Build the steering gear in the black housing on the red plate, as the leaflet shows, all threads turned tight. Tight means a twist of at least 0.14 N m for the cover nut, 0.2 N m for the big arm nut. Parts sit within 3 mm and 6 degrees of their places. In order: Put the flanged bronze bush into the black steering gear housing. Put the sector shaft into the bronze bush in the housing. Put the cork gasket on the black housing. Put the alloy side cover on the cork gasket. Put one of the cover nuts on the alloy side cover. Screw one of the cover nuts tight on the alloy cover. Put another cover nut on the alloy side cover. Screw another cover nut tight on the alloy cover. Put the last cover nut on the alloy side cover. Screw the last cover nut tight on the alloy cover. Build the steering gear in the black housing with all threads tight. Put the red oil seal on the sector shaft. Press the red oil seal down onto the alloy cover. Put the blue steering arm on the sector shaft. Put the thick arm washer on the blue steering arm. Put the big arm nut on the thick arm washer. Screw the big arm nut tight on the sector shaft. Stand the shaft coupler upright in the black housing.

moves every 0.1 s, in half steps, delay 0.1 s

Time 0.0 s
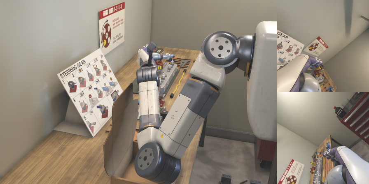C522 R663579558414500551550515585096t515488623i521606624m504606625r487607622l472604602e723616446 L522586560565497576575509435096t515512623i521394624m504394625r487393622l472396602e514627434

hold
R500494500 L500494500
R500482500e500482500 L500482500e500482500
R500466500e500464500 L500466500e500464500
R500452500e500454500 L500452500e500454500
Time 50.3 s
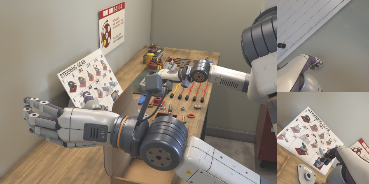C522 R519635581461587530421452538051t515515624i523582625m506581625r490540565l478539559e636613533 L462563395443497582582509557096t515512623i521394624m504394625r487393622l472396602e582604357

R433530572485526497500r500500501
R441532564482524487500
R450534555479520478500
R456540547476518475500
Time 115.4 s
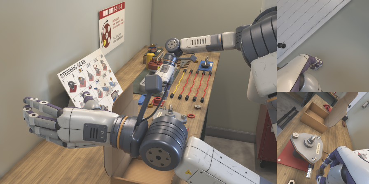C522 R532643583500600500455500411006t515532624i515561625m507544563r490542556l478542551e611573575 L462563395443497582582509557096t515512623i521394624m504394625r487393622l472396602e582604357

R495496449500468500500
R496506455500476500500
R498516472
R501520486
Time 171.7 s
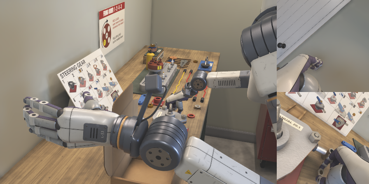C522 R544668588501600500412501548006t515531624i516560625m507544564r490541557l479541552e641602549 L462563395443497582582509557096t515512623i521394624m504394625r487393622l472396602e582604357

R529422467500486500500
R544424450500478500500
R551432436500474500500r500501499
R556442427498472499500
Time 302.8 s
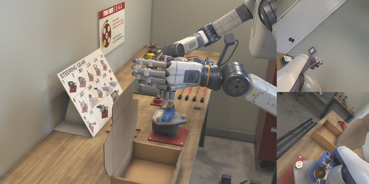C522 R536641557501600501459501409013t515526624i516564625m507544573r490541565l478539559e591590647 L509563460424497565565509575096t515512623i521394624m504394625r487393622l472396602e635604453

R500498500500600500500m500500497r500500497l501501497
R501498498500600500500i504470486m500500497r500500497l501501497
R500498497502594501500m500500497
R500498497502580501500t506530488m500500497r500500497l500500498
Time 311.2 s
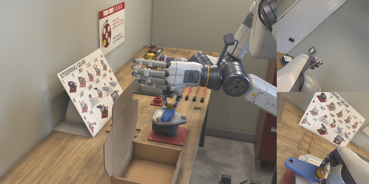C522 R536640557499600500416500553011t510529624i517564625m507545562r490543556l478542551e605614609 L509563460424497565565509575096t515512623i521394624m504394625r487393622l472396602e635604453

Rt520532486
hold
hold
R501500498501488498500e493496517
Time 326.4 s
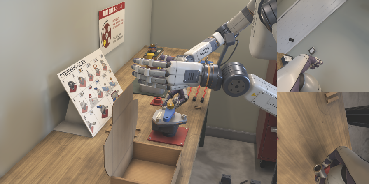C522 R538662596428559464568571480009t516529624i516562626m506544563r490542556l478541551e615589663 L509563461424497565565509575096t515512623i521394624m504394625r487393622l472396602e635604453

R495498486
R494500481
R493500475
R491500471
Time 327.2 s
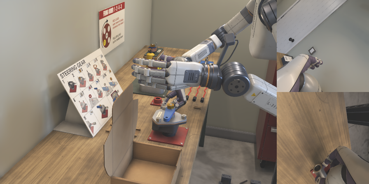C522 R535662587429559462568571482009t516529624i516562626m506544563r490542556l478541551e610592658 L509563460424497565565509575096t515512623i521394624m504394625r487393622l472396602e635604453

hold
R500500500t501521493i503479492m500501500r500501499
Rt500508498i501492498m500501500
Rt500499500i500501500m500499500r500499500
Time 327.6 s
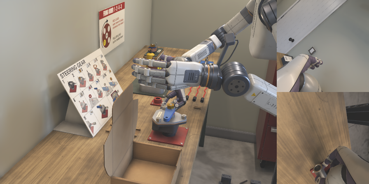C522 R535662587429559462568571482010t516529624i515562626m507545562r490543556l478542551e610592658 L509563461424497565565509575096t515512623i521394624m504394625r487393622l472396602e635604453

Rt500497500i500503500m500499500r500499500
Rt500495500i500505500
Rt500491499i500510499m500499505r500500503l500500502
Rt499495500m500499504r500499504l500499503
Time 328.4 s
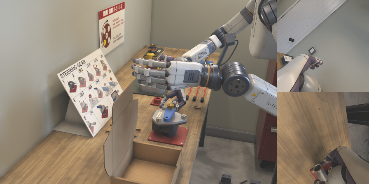C522 R536661587429559462568571482023t515521624i515573626m507543571r490541564l479539557e610592659 L509563460424497565565509575096t515512623i521394624m504394625r487393622l472396602e635604453

R530472517501500498500r500500502
R528472516504500498500
R519472508510502490500l500500501
R509476504517504483500r500500501
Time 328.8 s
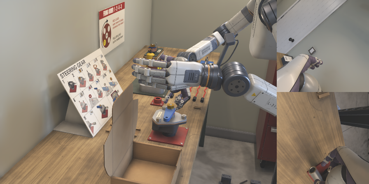C522 R541656590430562464570569484022t515521624i515573625m507543574r490541565l478539559e613589663 L509563461424497565565509575096t515512623i521394624m504394625r487393622l472396602e635604453

R504476501524504478500
R503476500526506474500
R504474501527506473500
R505474504527506473500
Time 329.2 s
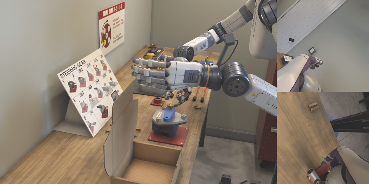C522 R542651591441578479580559492022t515521624i515573625m507543574r490540566l478539559e603587659 L509563460424497565565509575096t515512623i521394624m504394625r487393622l472396602e635604453

R504472505526506474500
R504470505524506478500
R506462509517504483500
R505452516510502490500
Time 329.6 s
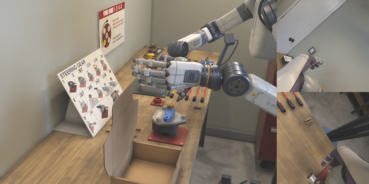C522 R544645593453588495588547498022t515521624i515573625m507543574r490540566l478539559e593585655 L509563460424497565565509575096t515512623i521394624m504394625r487393622l472396602e635604453

R505442524503500502500
R504438528499500512500
R500442527502500511500
R492452524506502505500
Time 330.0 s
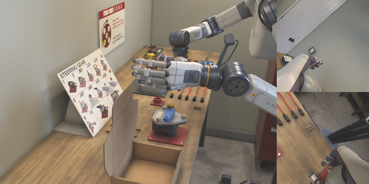C522 R545633598450586496586550498022t515521624i515573625m507543574r490540566l478539559e595579660 L509563461424497565565509575096t515512623i521394624m504394625r487393622l472396602e635604453

R492472514
R495490504
R498500499501500498500
R500500500
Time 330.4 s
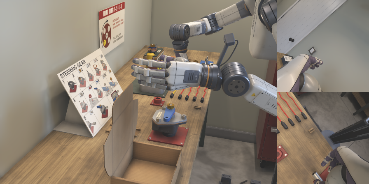C522 R543629600450586499586550499022t515521624i515573625m507543574r490540566l478539559e594577661 L509563460424497565565509575096t515512623i521394624m504394625r487393622l472396602e635604453

hold
hold
hold
hold
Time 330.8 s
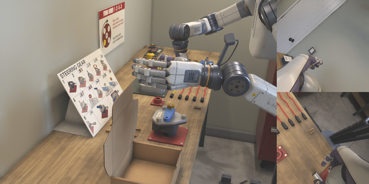C522 R543629600450586499586550499022t515521624i515573625m507543574r490540566l478539559e594577661 L509563461424497565565509575096t515512623i521394624m504394625r487393622l472396602e635604453

hold
hold
hold
hold
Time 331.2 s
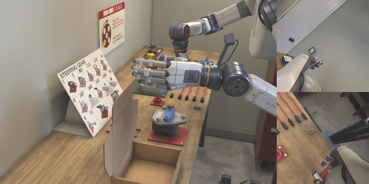C522 R543629600450586499586550499022t515521624i515573625m507543574r490540566l478539559e594577661 L509563461424497565565509575096t515512623i521394624m504394625r487393622l472396602e635604453

hold
hold
hold
hold
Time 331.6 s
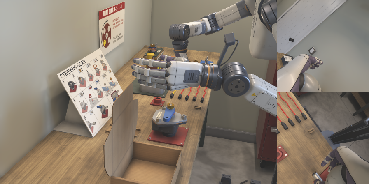C522 R544629600450586499586550499022t515521624i515573625m507543574r490540566l478539559e594577661 L509563461424497565565509575096t515512623i521394624m504394625r487393622l472396602e635604453

done
